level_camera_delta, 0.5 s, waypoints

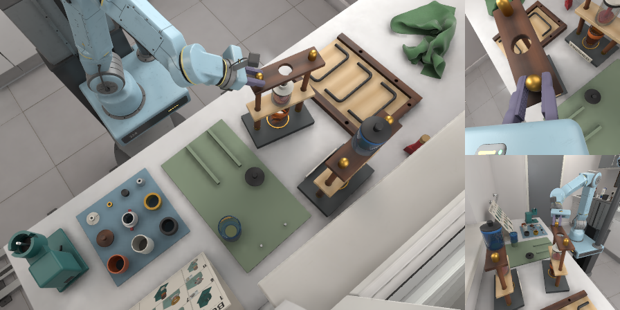R 30 739 476, 81 57 14, 16 1 -99, 20. Base. Camera 1055, -5 93 35, 100 5 0

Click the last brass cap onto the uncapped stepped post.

R500496500499500503480 B500500500
